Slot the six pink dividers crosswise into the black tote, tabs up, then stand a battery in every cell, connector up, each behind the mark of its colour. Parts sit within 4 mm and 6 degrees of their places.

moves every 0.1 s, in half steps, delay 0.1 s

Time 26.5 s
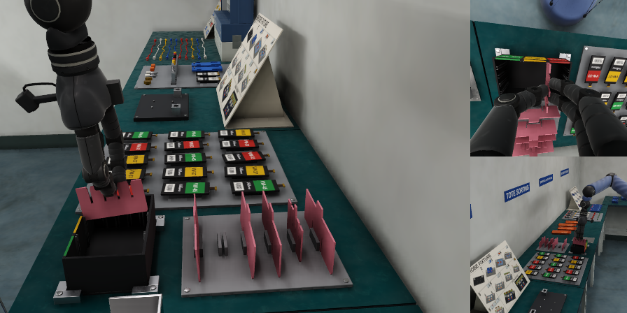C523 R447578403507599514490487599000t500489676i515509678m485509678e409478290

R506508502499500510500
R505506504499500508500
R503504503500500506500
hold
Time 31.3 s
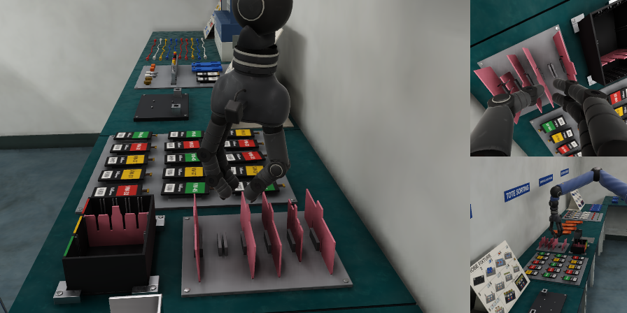C523 R499580402489599505407488535014t500481677i515517678m485518678e437463321

R556496502499462497500e529486552
R554498502499462497500
R554498504499462497500
R550498502499466497500
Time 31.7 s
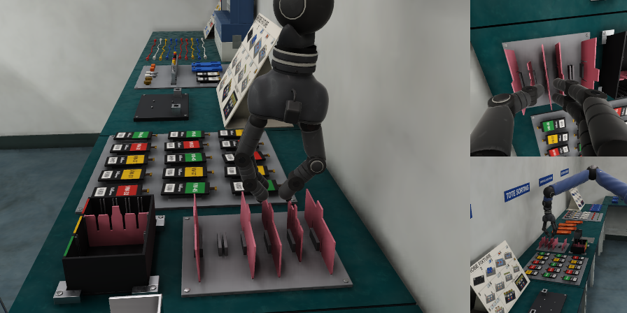C523 R511580402489599502401488507014t500481677i515517678m485518678e442459332

R529498501499480497500
R508496501
hold
hold
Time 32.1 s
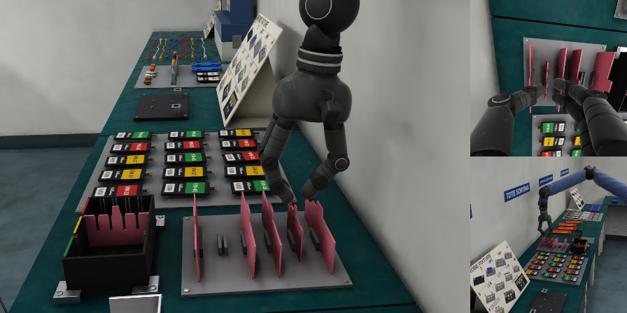C523 R519581402489599499401489491014t500481677i515517678m485518678e446458338

hold
hold
hold
hold
R497512503t500501500i500499500m500499500
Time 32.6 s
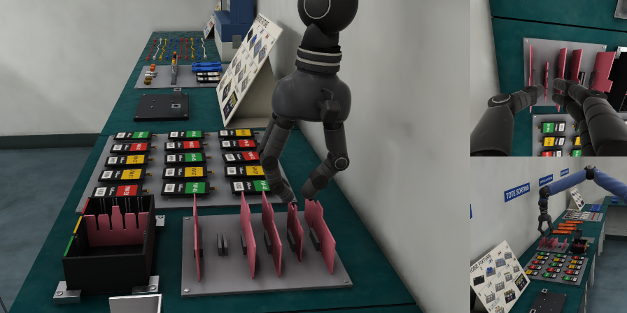C523 R518580402489599499401489492014t500481677i515517678m485518678e446458338

R497526503t500505498i500496499m500496499
R497532503t500504500i500496500m500496500
R499528502t500504499i500497499m500497499
R497526501t500508497i500494498m500494498
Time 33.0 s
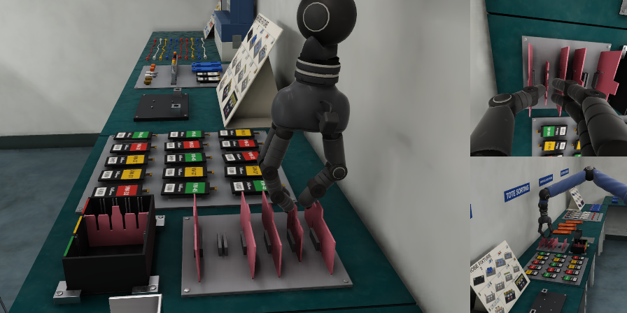C523 R518585402489599499401489492008t500484676i515514678m485515678e447461338

R497522501501500498500t500504500i500495500m500496500
R497514501i500497501e506526494
R497506501t500496502i500502501m500502501e505518498
R497504501t500503498i500498498m500498499
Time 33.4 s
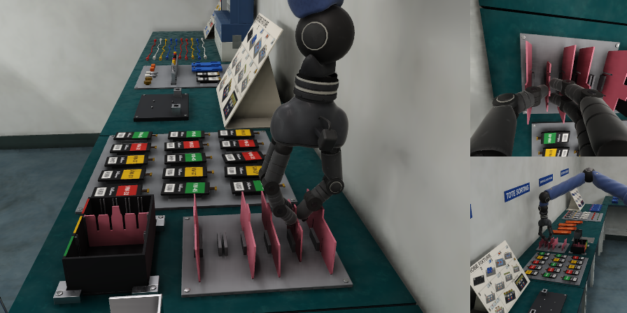C523 R519590403490599499401490492001t500488676i515511678m485511678e448465337

Rt500509495i500493496m500494497
Rt500512494i500491495m500492496
R497490501t500510495i500491496
R496458501t500510496i500491497m500492497
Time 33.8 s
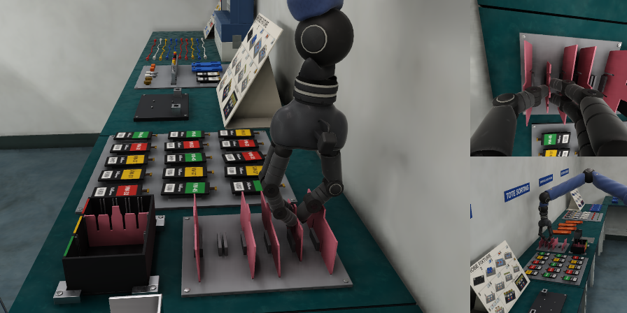C523 R519591403490599499401490492000t500490674i515510676m485510677e448465337

R496420501i500492497
R494398500500502500500
R485402499500508500500e482458498
R467438497499520502500
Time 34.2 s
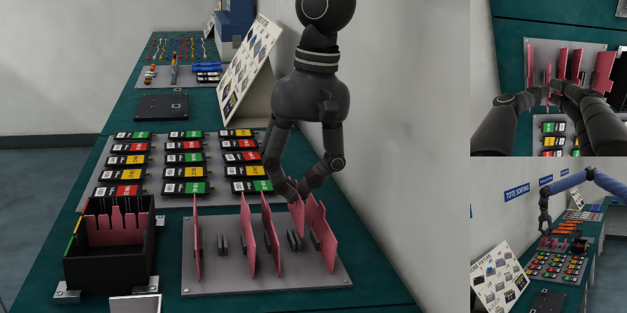C523 R518578402490600500401490492000t500490675i515510677m485510677e445459336

R450476491497532501500
R441498486499538502500
R439500488500540500500
R436498489500540500500
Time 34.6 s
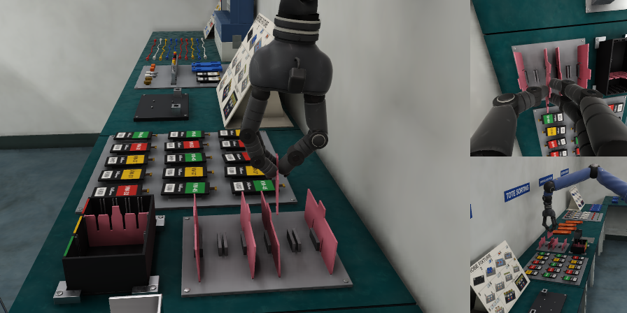C523 R509570401490600501401490513000t500490675i515510677m485510677e439457328

R436496489499540502500
R438496489501540503500e470518452
R440498490501538503500e468518451
R438500489501538503500e466522450
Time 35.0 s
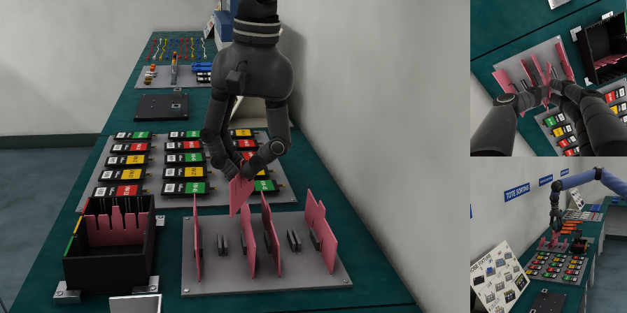C523 R495570398492600504411491544000t500490675i515510677m485510677e430462314

R438498489502540501500
R436498489500540500500
R437498487499538502500
R438498489501538503500
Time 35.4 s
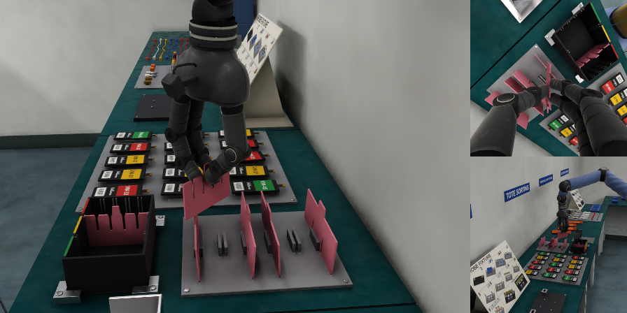C523 R484570396493600507425491565000t500490675i515510677m485510677e424466306

R438498489501540503500e464524458
R438498489499540502500e465524461
R438498489499538502500e463524460
R436498489501538503500e459528459
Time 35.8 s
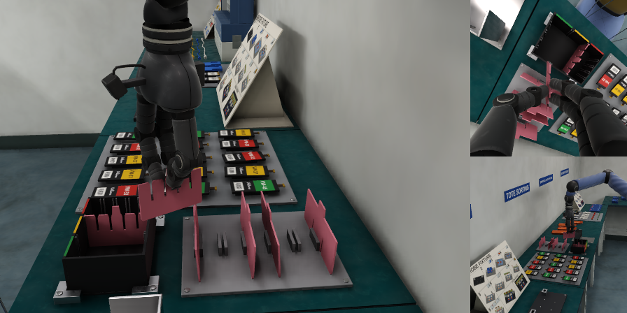C523 R471571393495600508447490584000t500490675i515510677m485510677e416470297

R438496489502540501500
R438498489500540500500
R441502488499538502500
R450512491499530502500
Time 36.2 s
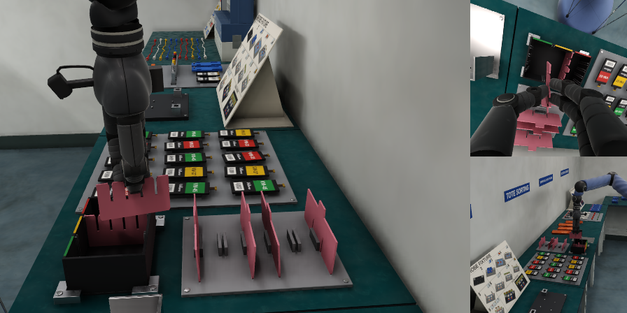C523 R458571391498599510474490596000t500490675i515510677m485510677e407476289

R461522495499524502500
R477516499
hold
R497498501
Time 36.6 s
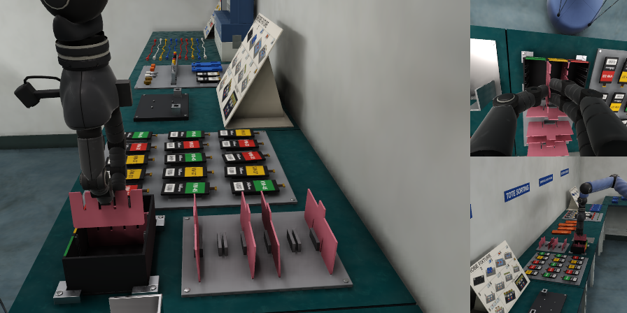C523 R450574389499600510491490599000t500490675i515510677m485510677e403481285

hold
hold
Rt500511495i500492497
hold
hold
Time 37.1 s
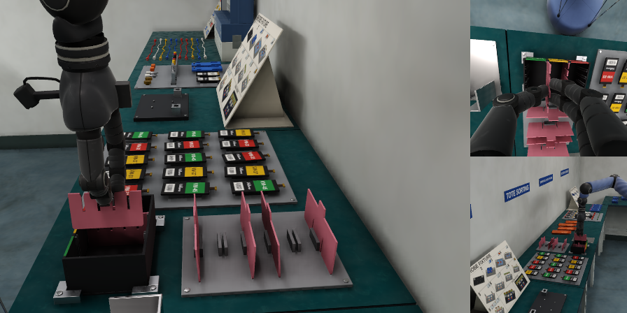C523 R450575389499600510491490599000t500490675i515510677m485510677e403481285

R496500501502502494500
R494504500505504487500
R492506499506504483500
R492508499
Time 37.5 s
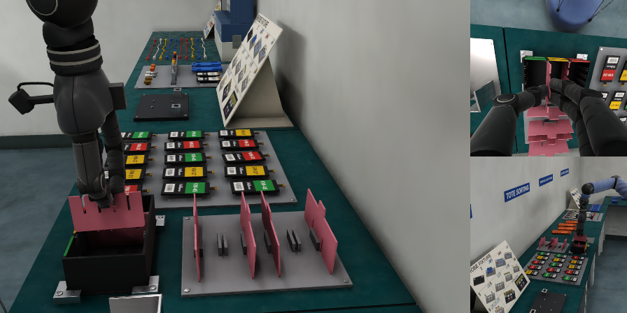C523 R450576389505599512492489599000t500490675i515510677m485510677e401483283

R496508501502500494500
R497508503
R493504502
R491500501e492504497
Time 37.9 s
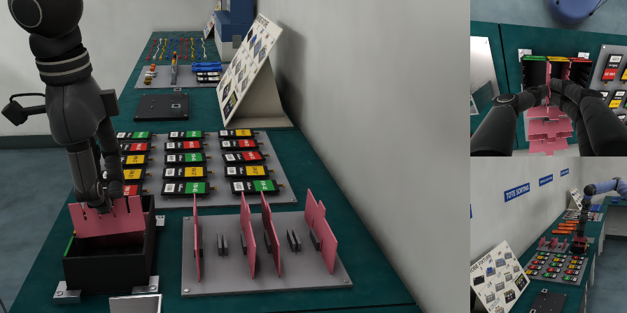C523 R449578389509599513492488599000t500490675i515510677m485510677e398487280

R496502501499500504500e499492502
R501504503499500510500e510490508
R506506502499500510500
R506508502499500510500
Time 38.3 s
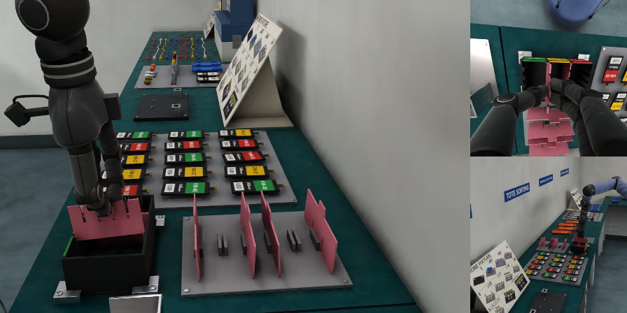C523 R449579389504599512492488599000t500490675i515510677m485510677e399485282

R504506501499500508500
hold
R497498501
hold
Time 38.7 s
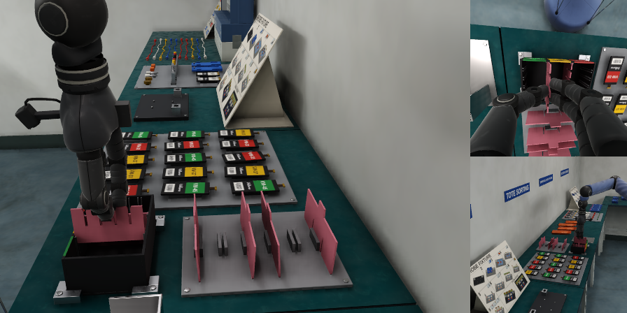C523 R450580389500599512493488599000t500490675i515510677m485510677e402484283

hold
R499520502
R499542502
R498550499
R498544499
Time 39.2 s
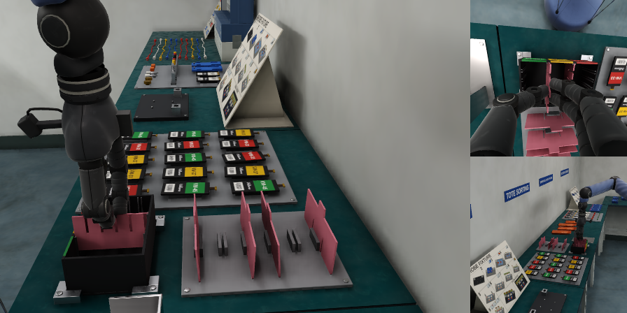C523 R450587389500599512493488599000t500490675i515510677m485510677e403486284

R497526501
hold
hold
hold
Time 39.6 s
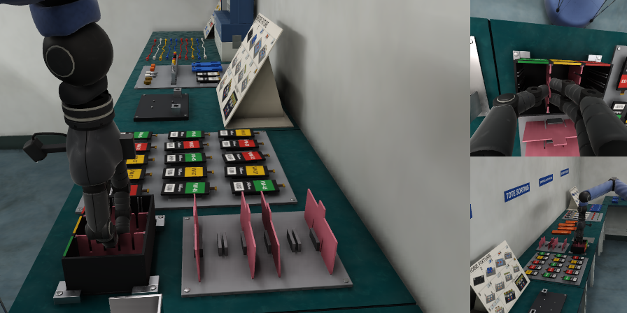C523 R450591389500599512493488599000t500490675i515510677m485510677e404487284

Rt500508496i500493497m500493497
Rt500503499i500498499m500498499
Rt500499500i500501500m500501500
Rt500498500i500502500m500502500
Rt500497500i500503500m500503500
Rt500497500i500503500m500503500
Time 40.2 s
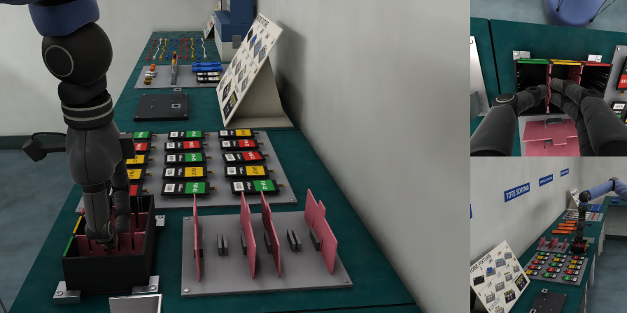C523 R450591389500599512493488599002t500488675i515512677m485513677e404488284

Ri500503500
Rt500497500i500503500m500502500
Rt500497501m500502501
Rt500497501
Ri500501501
Rt500498501m500501500
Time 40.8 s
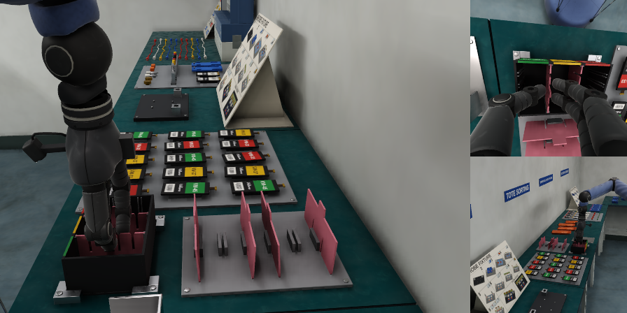C523 R450591389500599512493488599012t500482676i515517678m485516678e404488284

hold
R497496501
R497490501
R497478501
R501448503e492484499
R504424506498496499500i500501500m500501500e492472497
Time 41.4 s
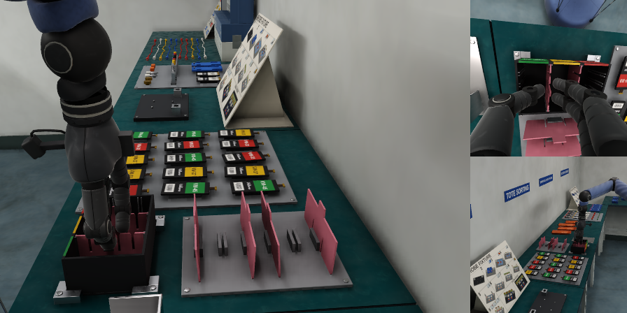C523 R450590389500599512493488599013t500482677i515517678m485517678e403487283

R510438508498484499500
R516470508500470500500
R521492507500462500500
R522498510498460499500
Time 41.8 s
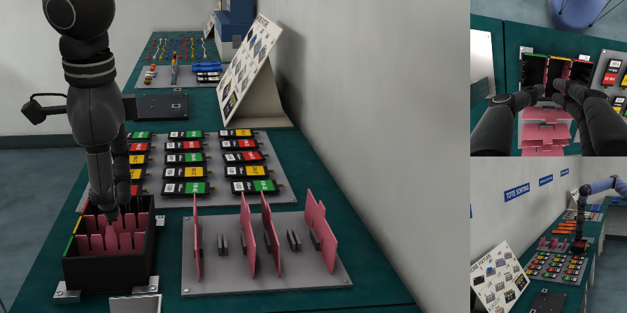C523 R453579390499599512478488597013t500482677i515518678m485518678e405482286

R524498510498460499500
R524498510498462499500e523480520
R524498510498462499500
R523498512498462499500
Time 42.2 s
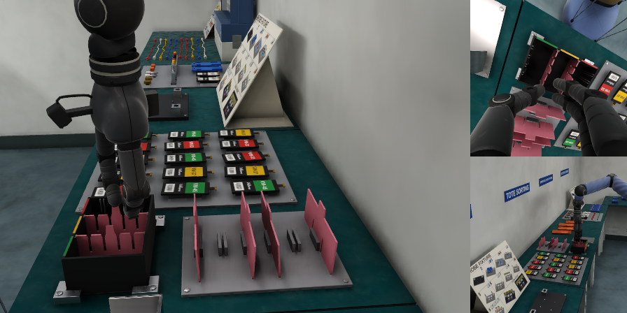C523 R458579391496599511455489588013t500482677i515518678m485518678e409478289

R523498512500462500500
R524498510501460498500
R524498510501460498500e520486522
R524500510499462497500e521480524
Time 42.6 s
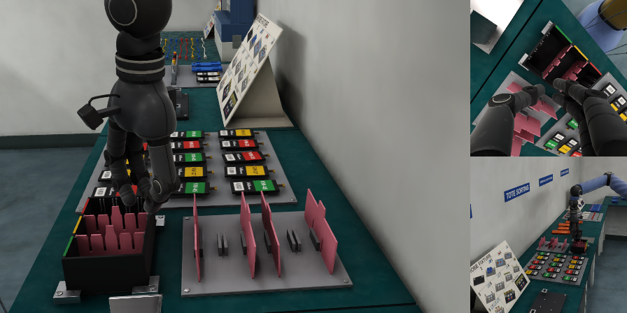C523 R463579393493599509431489572013t500482677i515518678m485518678e415475295

R524498510498462499500
R524498510498462499500
R524498510501462498500
R524498510501462498500
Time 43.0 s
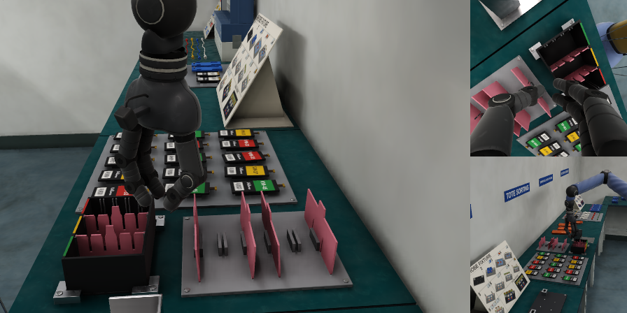C523 R469580395491599506414489549013t500482677i515518678m485518678e421470301

R522498510498460499500
R523498512498460499500e525482532
R523500512499462497500
R524498510499462497500
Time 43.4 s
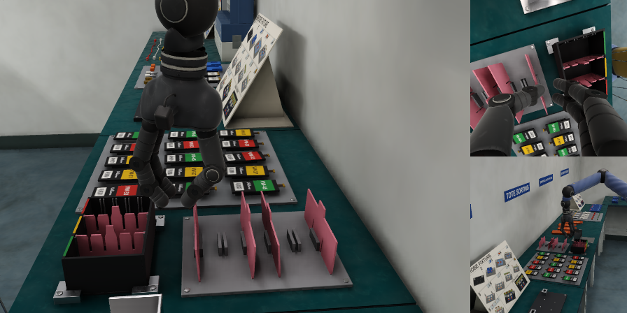C523 R475580397489599503402489519013t500482677i515518678m485518678e427466308

R522498510500462500500
R522498510500464500500
R513498506499476497500
hold
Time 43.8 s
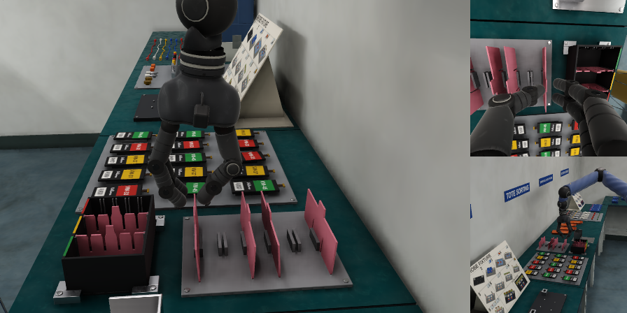C523 R480580399489599500401489494013t500482677i515518678m485518678e430465313

R497496501
hold
hold
hold
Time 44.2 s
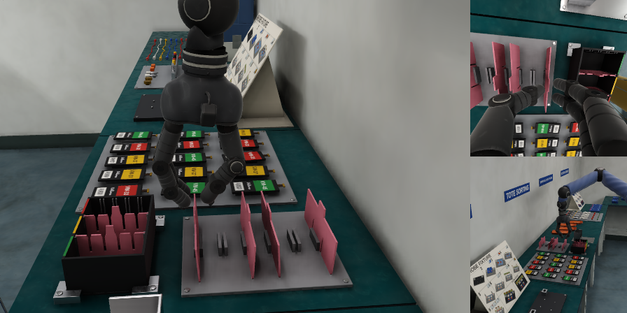C523 R481580399490599499401490491013t500482677i515518678m485518678e431464313

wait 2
R493512502500502500500e502506501
R489528502500504500500e504512499
R490534503
R497528501
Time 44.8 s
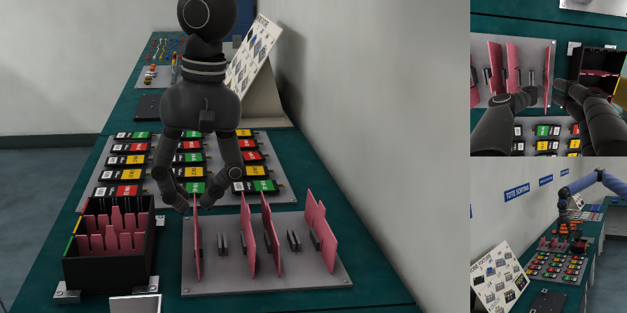C523 R480584399490599499401490492013t500482677i515518678m485518678e431466314

R499518502
R497504501
hold
hold
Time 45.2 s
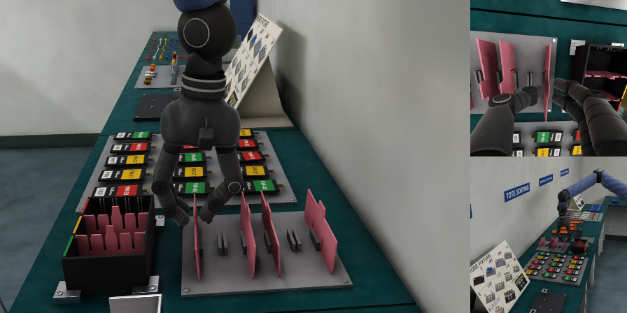C523 R480588399490599499401490492013t500482677i515518678m485518678e432467314

hold
Rt500505500i500494500m500495500
hold
Rt500505500i500494500m500495500
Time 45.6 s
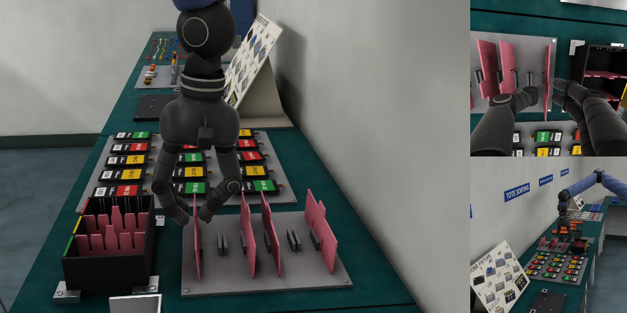C523 R480588399490599499401490492009t500484677i515515678m485516678e432467314

Rt500505500i500494500m500495500
Rt500505500i500494500m500495500
Rt500501500m500495500
R497478501t500504498i500496498m500498499
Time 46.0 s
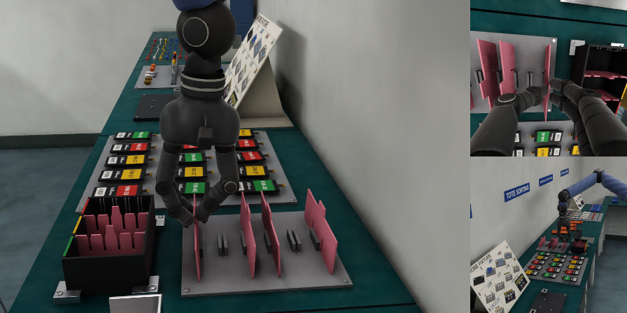C523 R480588399490599499401490492000t500488678i515510679m485510679e432467314

R497444501t500512494i500491495m500493496
R491416501t500519490i500487493m500488494e479468493
R477406500t500520490i500486493m500487493e474464489
R452424498m500487494e469478479
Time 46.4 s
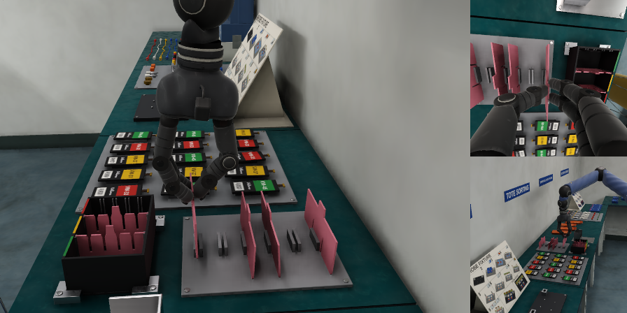C523 R479576399490600500401490492000t500489676i515508678m485510678e429463312

R422462494e465500465
R408494490499498502500e465514459
R410504491t500518491e471518462
R434506495
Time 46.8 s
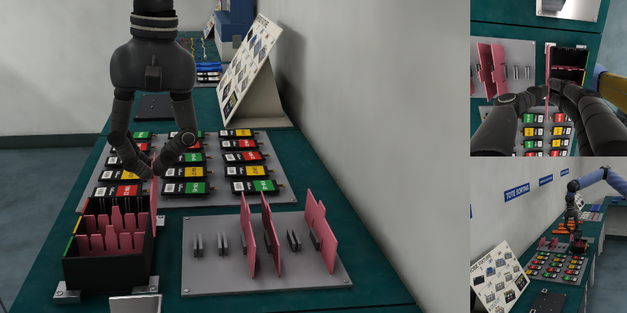C523 R461569397491600499401491491000t500490676i515508678m485509677e420462304

R466502499
hold
hold
hold
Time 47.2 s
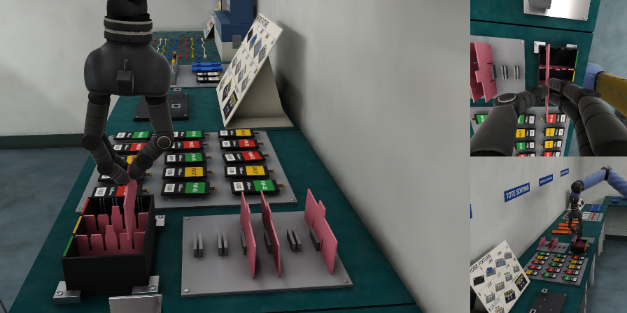C523 R457570397490600499401490491000t500490676i515508678m485509677e419463303

hold
hold
hold
R497500501502502501500
R497504501503504503500
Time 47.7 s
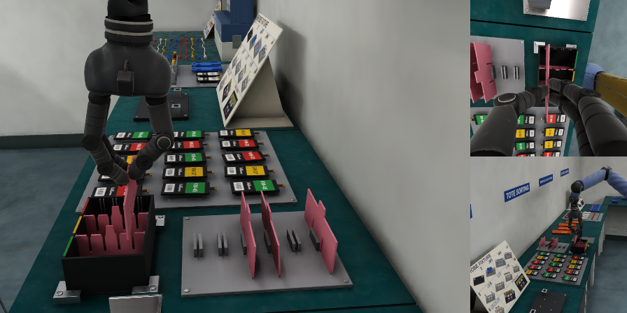C523 R457570397490599499401490491000t500490676i515508678m485509677e419463303

R498508499503504503500
R501508498504504501500
R498508499506504502500
R498508499504504501500
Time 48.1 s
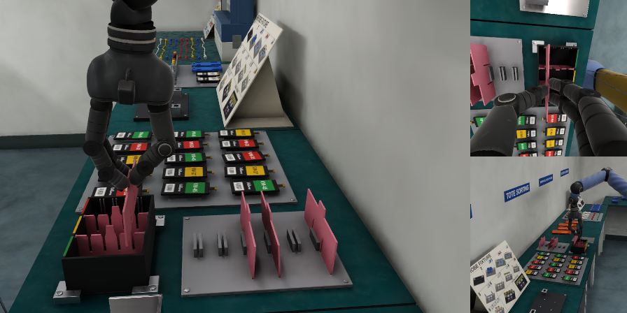C523 R457572396488599503401488494000t500490676i515508678m485509677e418466300

R497510501502502501500
R497510501503500499500
R499506497
R498500493
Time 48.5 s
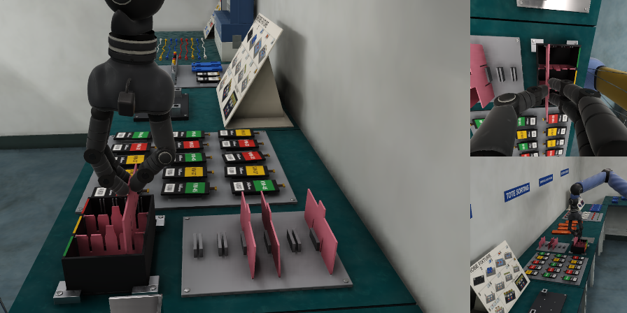C523 R457575396488599505401488495000t500490676i515508678m485509677e417468299

R497500497498500499500
R497504501494500500500
R498508506492500499500
R497508508494500500500
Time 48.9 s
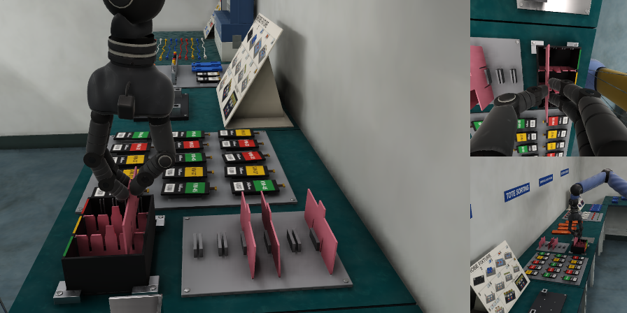C523 R457576396488599503401488495000t500490676i515508678m485509677e418468299

R496508507494500500500
R496504505
hold
hold
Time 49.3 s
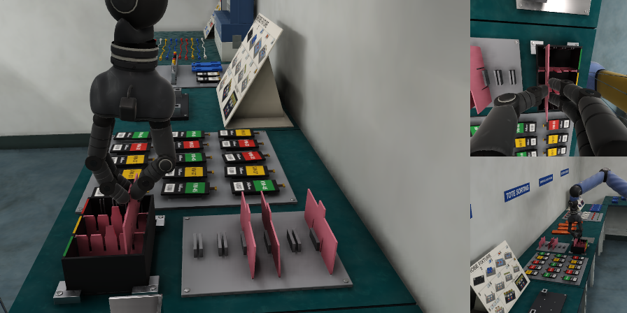C523 R457578397488599499401488496000t500490676i515508678m485509677e421466303

R497516501e501506498
R499536502e506514500
R499546502e511524499
R497542503e510524497
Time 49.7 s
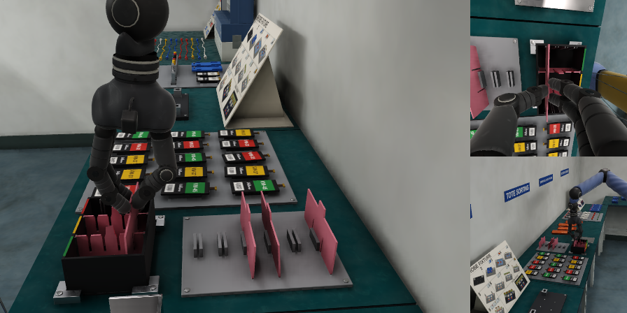C523 R457583397488599499401488496000t500490676i515508678m485509677e422467304

R496524501e503514497
R497506501
hold
hold
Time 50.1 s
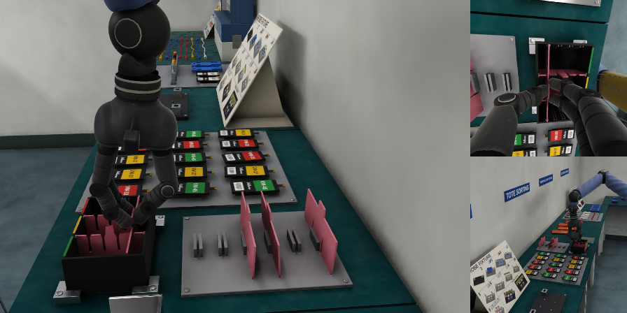C523 R457588397488599499401488496000t500490676i515508678m485509677e424469304

Rt500514494i500489496m500490496
Rt500505498i500496499m500497499
Rt500499500i500501500m500501500
Rt500498500i500502500m500502500
Rt500497499i500503499m500503499
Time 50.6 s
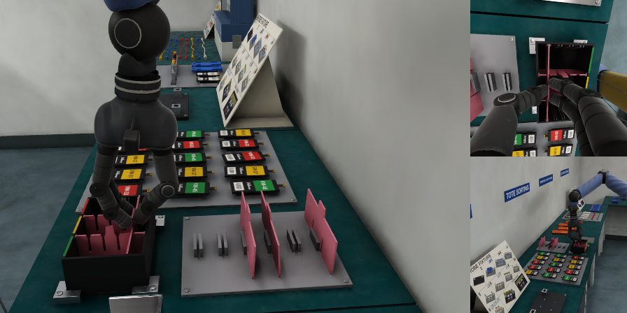C523 R457588397488599499401488496000t500488677i515509678m485510678e424469304

hold
Rt500498500i500502500m500502500
Rt500498500m500501500
hold
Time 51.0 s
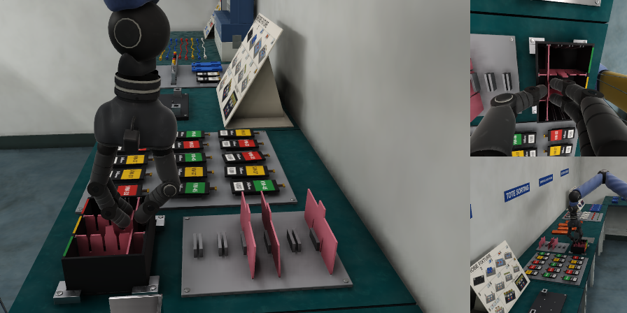C523 R457588397488599499401488496004t500486675i515512678m485513677e424469304

Rt500498501
Rt500498501
hold
hold
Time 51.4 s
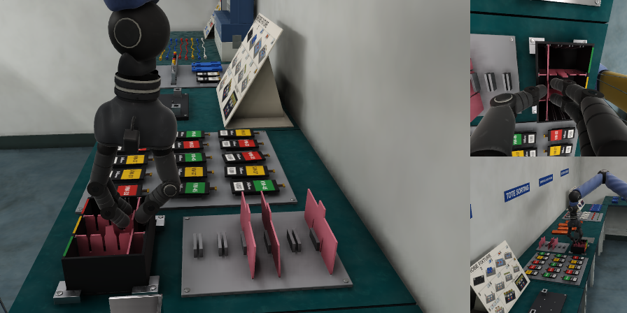C523 R457588397488599499401488496005t500486676i515512678m485513677e424469304

R497490501t500498501
R499478502t500494502i500505500m500503501
R509458503t500495501
R523444506t500498500m500503501
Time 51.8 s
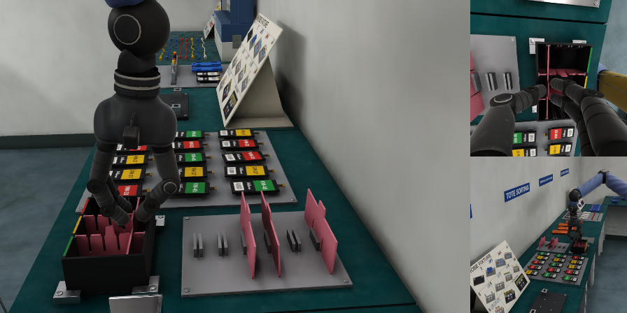C523 R457586397488599499401488496008t500483677i515513678m485514677e423469304

R552460507501498498500e509480518
R581486511e526484534
R598500510498498499500m500501500e538490543
R598504510499496497500e541494548
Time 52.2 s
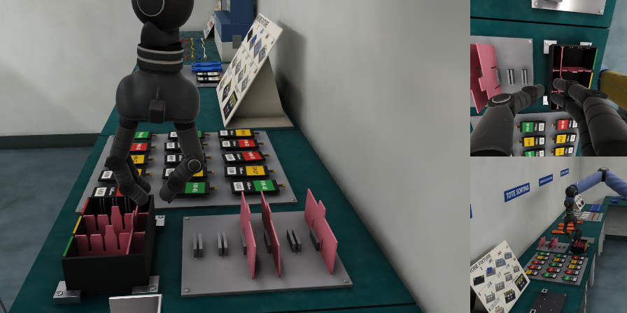C523 R468579398488599500401488495013t500481677i515517678m485516678e426464308

R595502511e539494547
R594502511e538496549
R586502508499496496500e535498546
R571502507e529500539
